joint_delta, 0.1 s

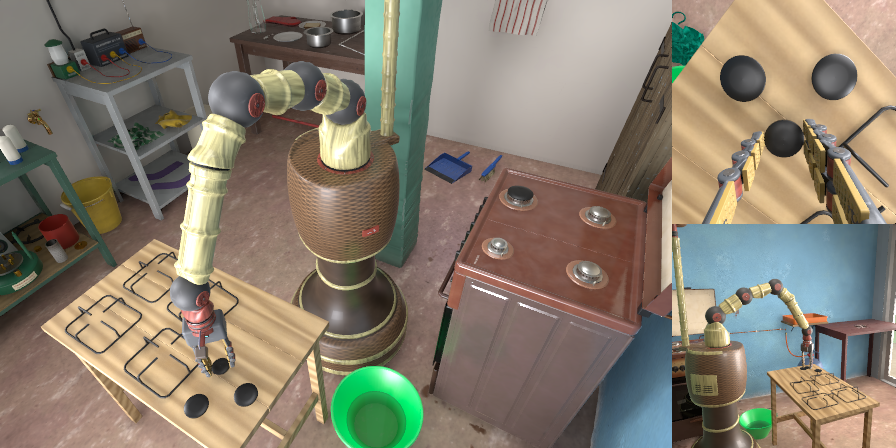R joints 57 58 7 83 1 30 134, 398 -563 701, 2 -1 -100, -21 -98 1, 46. Torso joints 205. Base. Camera 1055 -500 1658, -69 30 -66, 44 90 -4

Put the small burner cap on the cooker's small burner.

R501477502518519499478495 B500500500
